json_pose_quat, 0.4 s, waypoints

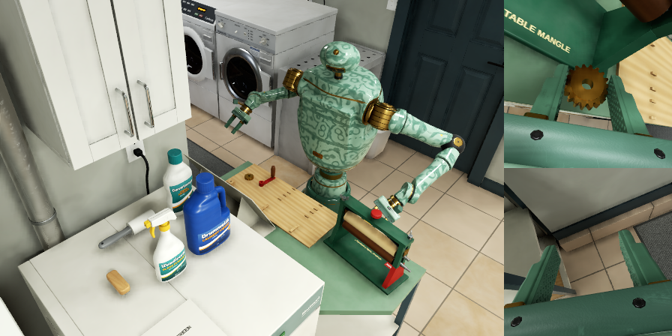R 240 -531 875, 74 -16 -65, -21 -98 1, 62. L 336 404 877, 69 -39 -61, -5 -87 50, 41. Base. Camera 1541 898 2098, -57 -55 -61, -70 71 1
{"right": {"position": [0.240, -0.531, 0.875], "rotation": [0.047, 0.903, -0.094, 0.416], "gripper": 0.062}, "left": {"position": [0.336, 0.404, 0.877], "rotation": [0.248, 0.894, 0.075, 0.367], "gripper": 0.041}, "base": [0.000, 0.000, 0.000]}

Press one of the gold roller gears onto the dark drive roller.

{"left": {"position": [0.336, 0.404, 0.878], "gripper": 0.031}, "base": [0.000, 0.089, -0.001]}
